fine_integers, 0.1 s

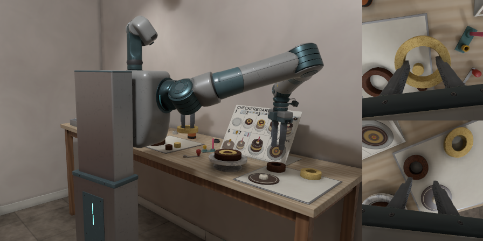R 516 -459 133, -1 1 -100, -64 -76 -1, 52. L 664 144 123, 0 1 -100, -19 -98 -1, 66. Base. Camera -852 -869 475, 81 57 -17, 57 -82 1
51622,-45888,13279,-29415,10749,141,5155,66439,14365,12296,-31216,2995,-67,6629,0,0,0

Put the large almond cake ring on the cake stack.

52992,-50697,11927,-29496,10799,16,5155,63028,8231,13311,-31275,3014,18,6758,-3,-1,-1
